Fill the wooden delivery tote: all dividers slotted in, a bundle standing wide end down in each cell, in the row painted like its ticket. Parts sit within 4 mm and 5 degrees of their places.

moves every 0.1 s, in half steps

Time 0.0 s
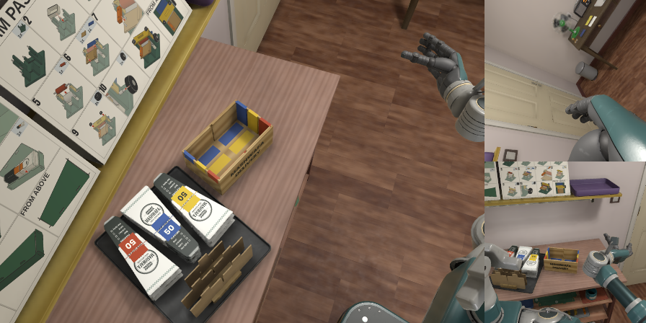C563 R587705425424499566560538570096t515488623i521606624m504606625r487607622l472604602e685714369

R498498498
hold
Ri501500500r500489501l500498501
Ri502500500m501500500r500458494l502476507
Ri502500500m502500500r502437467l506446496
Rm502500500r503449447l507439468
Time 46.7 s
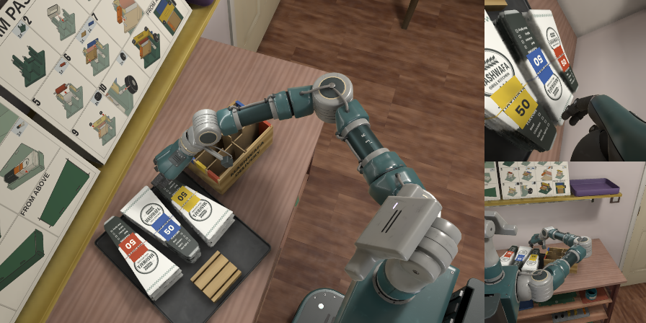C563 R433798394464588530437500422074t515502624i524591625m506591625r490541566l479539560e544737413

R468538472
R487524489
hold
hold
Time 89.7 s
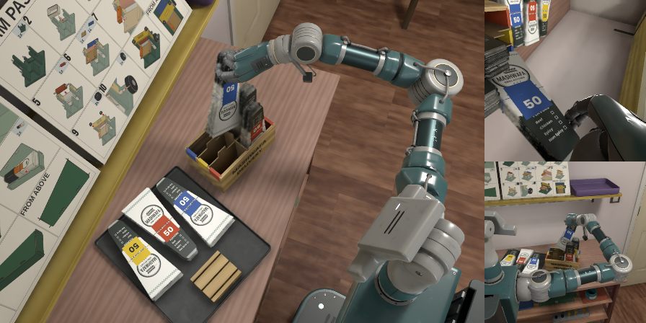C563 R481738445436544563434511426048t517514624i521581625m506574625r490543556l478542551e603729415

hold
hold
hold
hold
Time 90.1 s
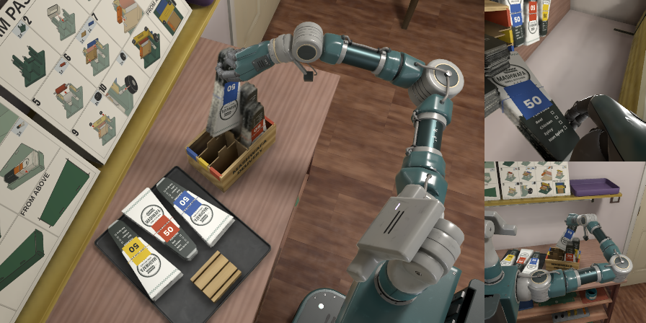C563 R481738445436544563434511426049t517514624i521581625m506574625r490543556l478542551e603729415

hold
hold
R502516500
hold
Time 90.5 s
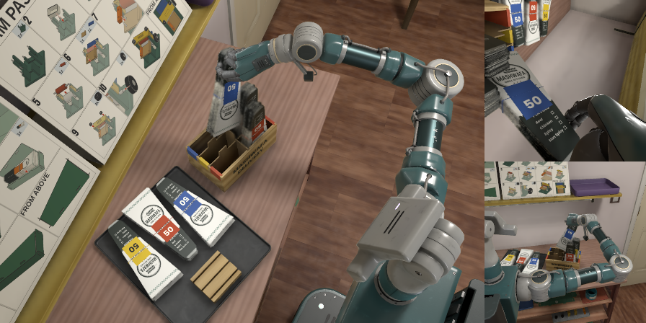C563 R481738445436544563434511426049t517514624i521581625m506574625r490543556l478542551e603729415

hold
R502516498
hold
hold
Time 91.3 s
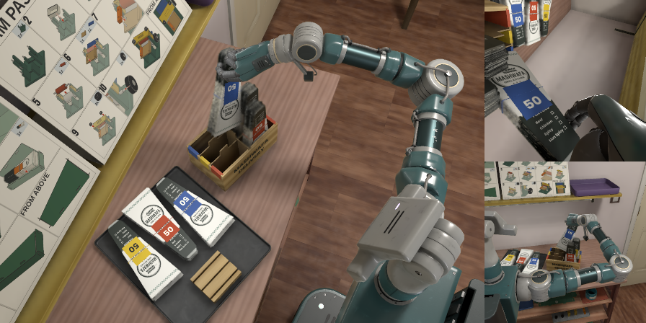C563 R481738445436544563434511426048t517514624i521581625m506574625r490543556l478542551e603729415

hold
hold
hold
hold
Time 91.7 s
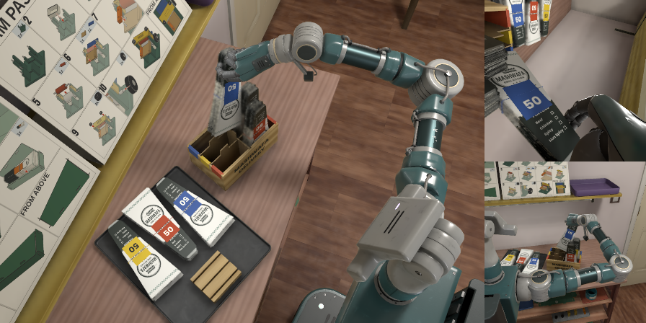C563 R481738445436544563434511426048t517514624i521581625m506574625r490543556l478542551e603729415

hold
hold
hold
hold
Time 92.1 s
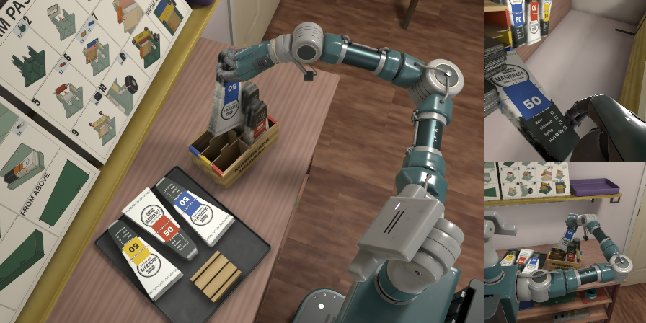C563 R481738445436544563434511426048t517514624i521581626m506574625r490543556l478542551e603729415

hold
hold
hold
hold
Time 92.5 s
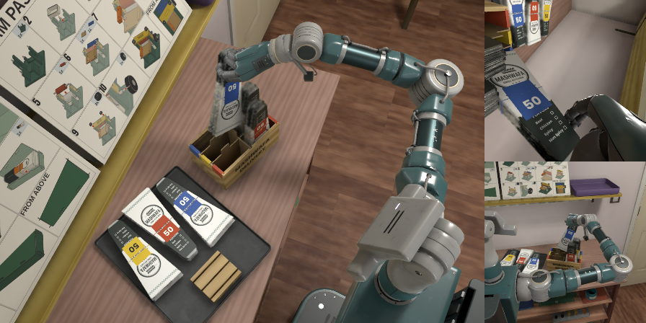C563 R481738445437544563434511426048t517514624i521581626m506574625r490543556l478542551e603729415

hold
hold
hold
hold
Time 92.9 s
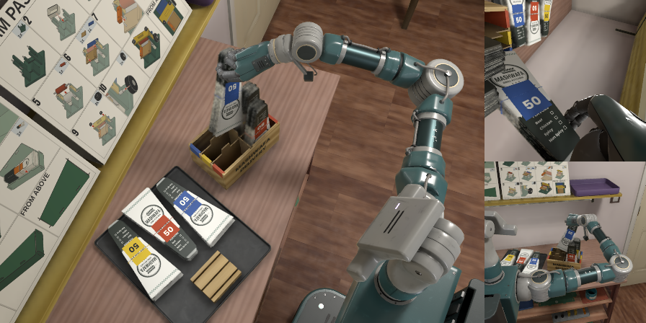C563 R481738445437545563434512426048t517514624i521581626m506574625r490543556l478542551e603729415

hold
hold
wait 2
R500512498504498494500
R500512496506498494500
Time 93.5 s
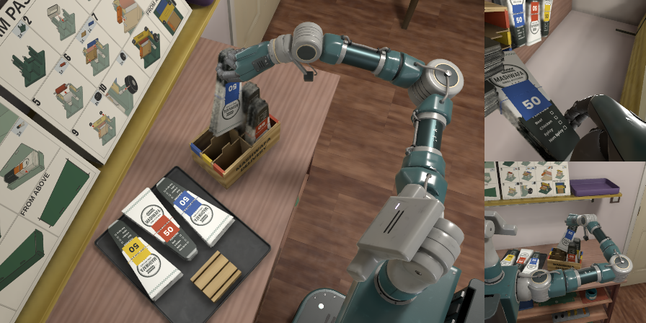C563 R481739445436544563434512426048t517514624i522581626m506574625r490543556l478542551e603729415

R498512494508498495500
R499512492510498495500
R495514488514498497500
R493514483520496497500
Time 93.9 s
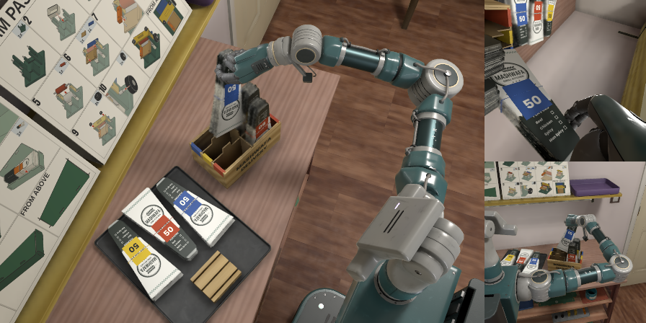C563 R480739444436542564435514426049t517514624i522581626m506574625r490543556l478542551e603730415

R489514479524496498500
R488512477528494498500
R490512477532494500500
R495512484534494500500
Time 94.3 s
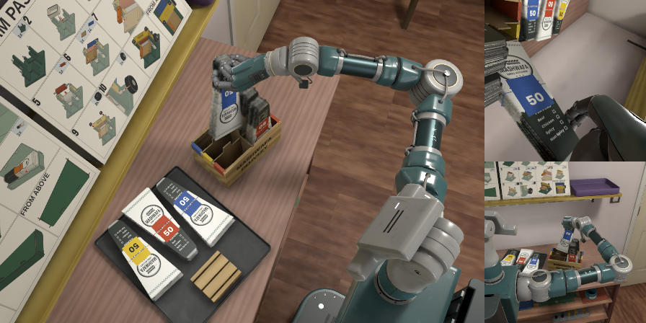C563 R478739441433529568436525427049t518513624i522581626m506574625r490543556l478542551e603730415

R506512494530496500500
R516512507526496498500
R523512518520496497500
R526512524514498495500
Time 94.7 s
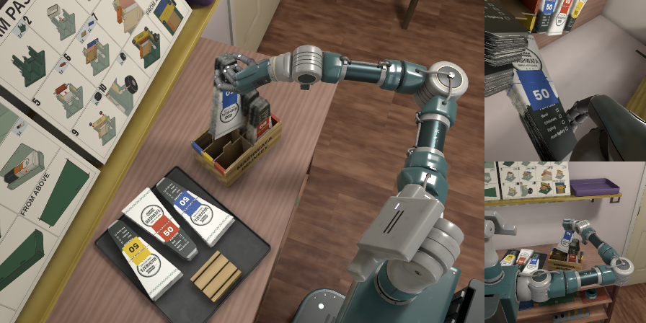C563 R480739442431516570437534430050t515513624i521582626m506573625r490543556l478542551e607731414

R526514524t494514498m500498499
R523516520
R515520513
R508522505
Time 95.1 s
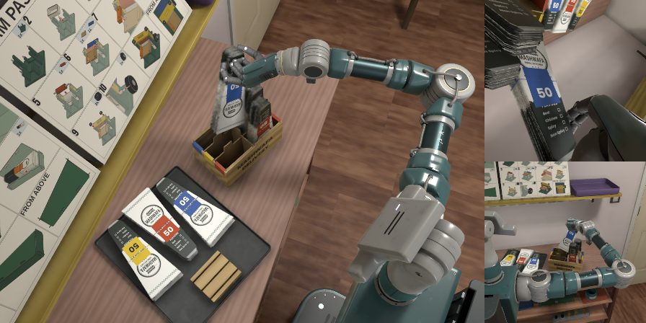C563 R483738446430514571437535431050t514512624i520582626m506572624r490543556l478542551e609731413

Rt502517498i503483498
hold
hold
hold
hold
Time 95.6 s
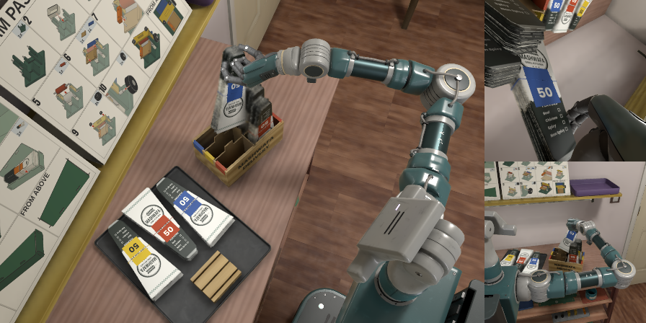C563 R483738446431513571437536431050t515512624i520581626m506571624r490543556l478542551e610731413

hold
hold
hold
hold
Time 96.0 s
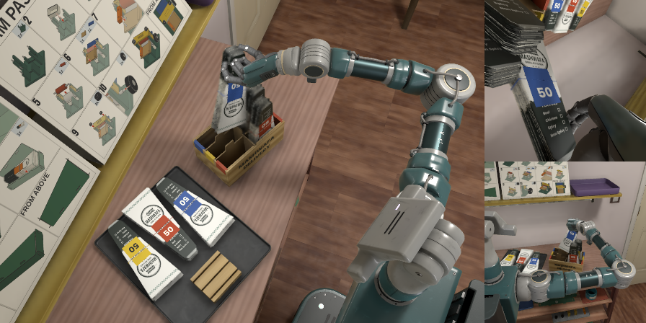C563 R484738446431513571437536431050t515512624i520581626m506571624r490543556l478542551e610731413

hold
hold
hold
hold
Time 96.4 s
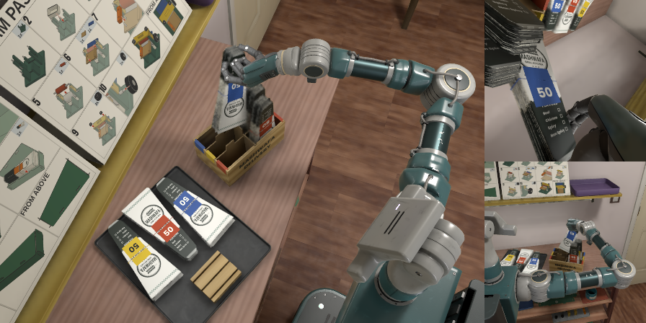C563 R484738446431514571437536431050t515512624i520581626m506571624r490543556l478542551e610731413

hold
hold
hold
hold
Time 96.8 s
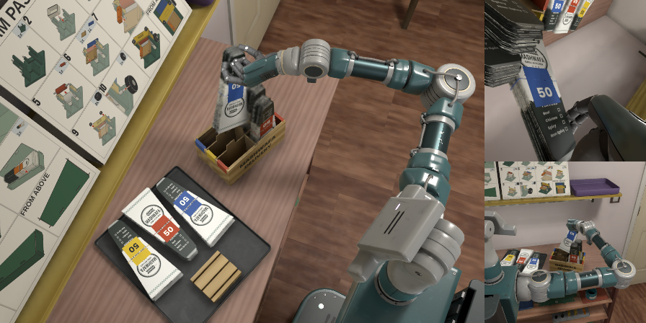C563 R484738447431514571437536431050t515512624i520581626m506571624r490543556l478542551e610731413

R502518496
hold
hold
hold
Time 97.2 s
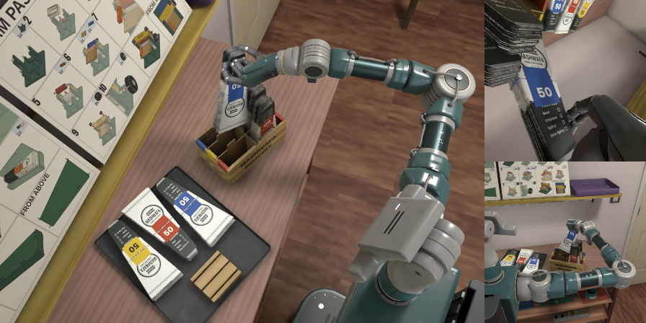C563 R484738446431514571437536431049t515512624i521581626m506571624r490543556l478542551e610731413

hold
hold
hold
hold
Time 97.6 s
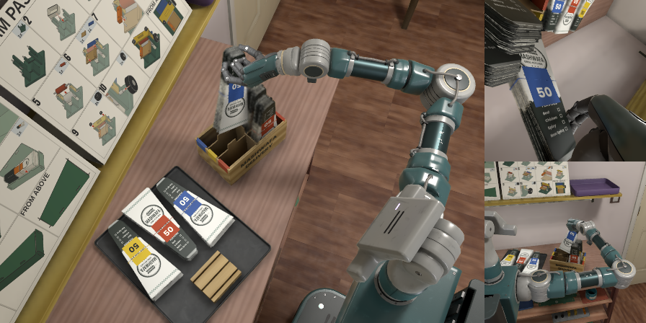C563 R484738447431514571437536431049t515512624i521581626m506571624r490543556l478542551e610731413

hold
hold
hold
hold
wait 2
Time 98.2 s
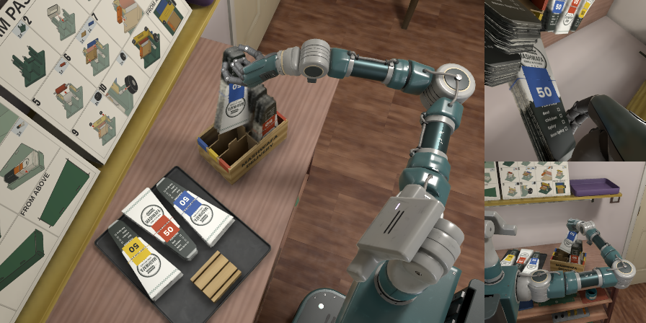C563 R484739447431514571437537431049t515512624i521581626m506571624r490543556l478542551e610731413

hold
hold
hold
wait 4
Rt502517498i501484498
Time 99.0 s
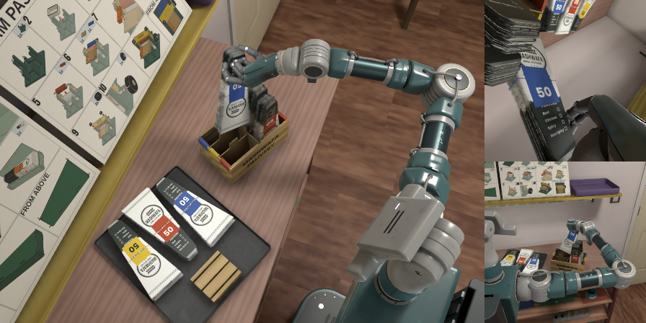C563 R484739447431514571437537431049t515512624i521581626m506571624r490543556l478542551e610731413

hold
hold
hold
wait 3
R499510492
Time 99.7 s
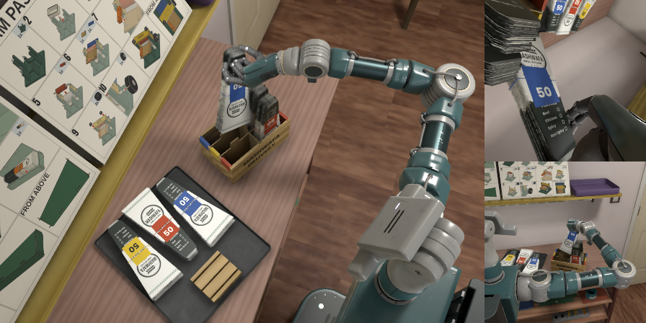C563 R484739447431514571437537431049t515512624i521581626m506571624r490543556l478542551e610731413

R495506490
R491502485
R487498481
R484494477
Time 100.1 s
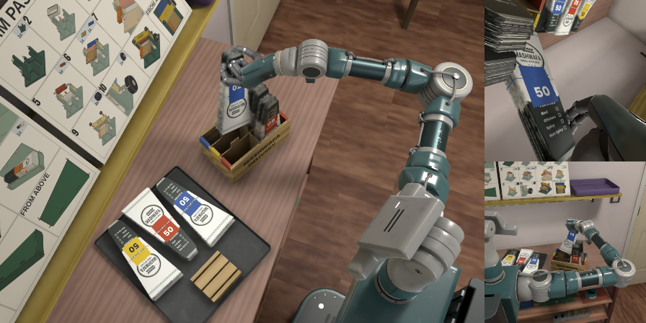C563 R482738445431515571438537431048t516513624i522580626m506571624r490543556l478542551e608731414

R484490477
R484490477
R483490479t501514498i500485498
R485490481
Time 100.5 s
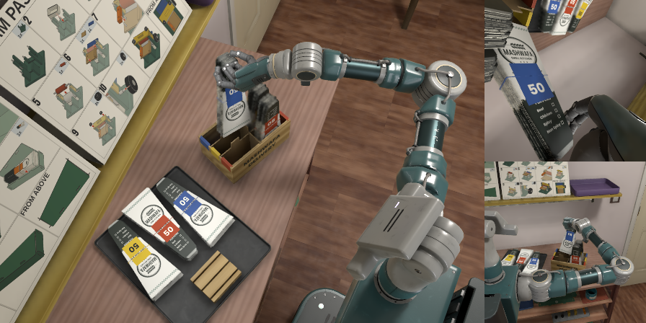C563 R478737442431515571438538431042t518518624i523577626m506571624r490543556l478542551e605730415

R487492483
R491494485
R493498487t500510499i500491499m500497500
R497500492m500496500
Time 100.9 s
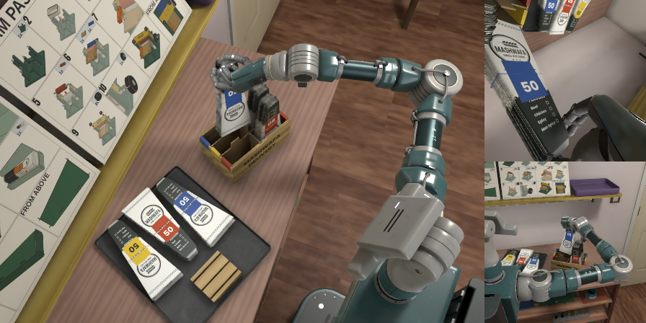C563 R477735440431515571438538431027t515526623i523567625m506570624r490543556l478542551e603730415

R498500494t501508499i500493499m500496500
Rt501508499i500493499m500496500
Ri500492499m500496500
Rt502508499
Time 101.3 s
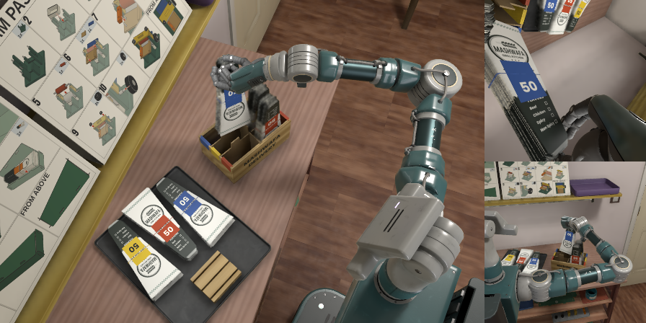C563 R476735440431515571438538431020t513529623i524563625m506564624r490543556l478542551e603730416

R500500494502498500500t503508498i499492498m500497499
R503502490504496500500t503509498m500497499
R503502484506494502500i499492499m500497500
R505502480506494502500
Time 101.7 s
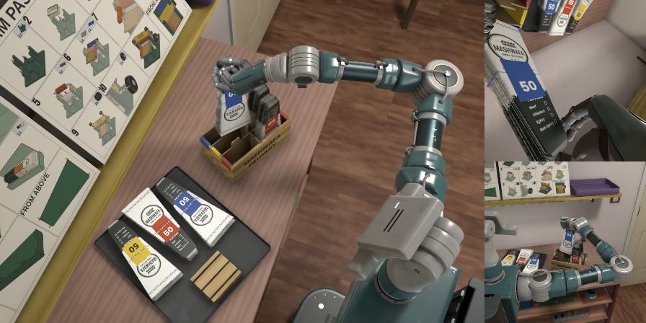C563 R476735438429512569440540431015t513531623i523561625m506561623r490543556l478542551e603730415

R506502476508492501500t503508498m500498500
R508502472510490501500t503510498i499493498m500498500
R508502469512488503500m500498500
R508504469512488503500t503510498i499493498m500498500
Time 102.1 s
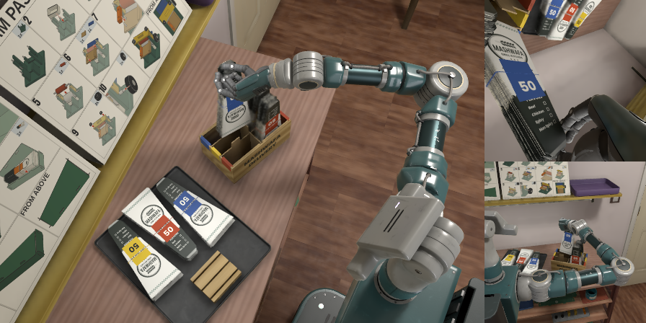C563 R478735433424506565444544430011t513533623i523559625m506559623r490543556l478542551e606731414

R508506471512488503500t504509498i499492498m500498500
R508506472512490501500t504509498
R508506474510490501500t504510498m500498500
R508506478508492501500i499493498
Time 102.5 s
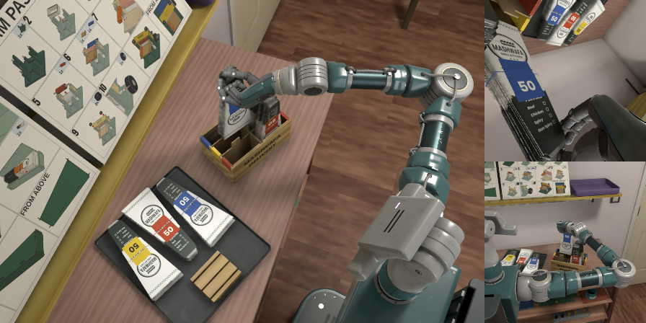C563 R479735428419501559449548429008t512534623i523557625m506557623r490543556l478542551e609731413

R505506484504494500500i499492498m500498500
R503504488502496500500t504511497
Rt505511497i499491497m500498499
Rt504511497
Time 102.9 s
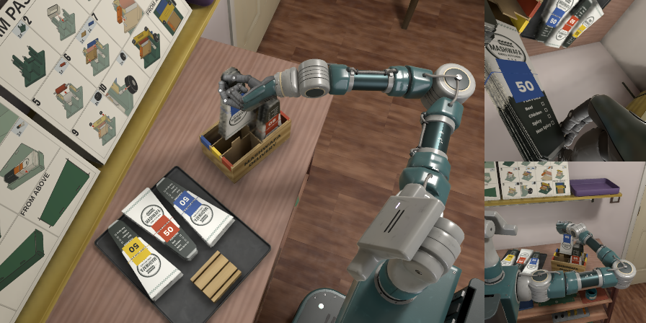C563 R479736426418499557450549429002t512537623i523554625m506555623r490543556l478542551e610731413

Ri499494498
Rm500499500
Ri499496499
R500500496t504497501i501507501m500509502r500499502l500499501
R498496494t503478503i502521503m500525504r500499503l501498505
R498490494t503466502i503534501m500533502r500498508l501497506
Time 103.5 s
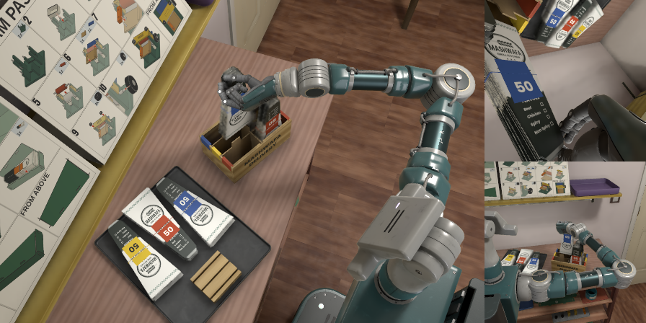C563 R479735426418500557450549429013t512533624i524559626m506564625r490542558l478541552e609731413

R496484494t503467501i500532500m500526501r500498507l501498506
R498478494496502500500t501481499m500515499l500499504
R500476494490506497500t500493499r500499503
R504478498480510495500t500499500r500500502l500500502
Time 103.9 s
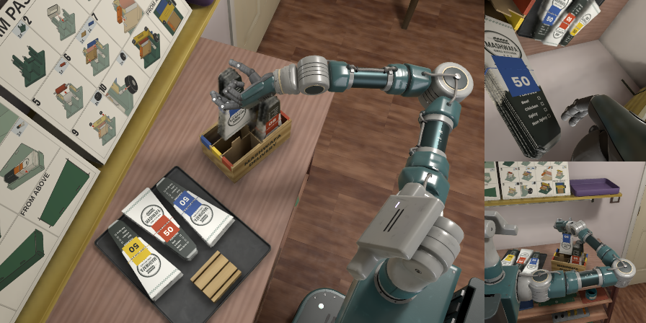C563 R479732426419503559449547428073t515502624i524590626m506590625r490540565l478539559e608730414

R504484500472512492500
R504488500469514490500t500501500
R504488500467516488500
R504488502465518487500
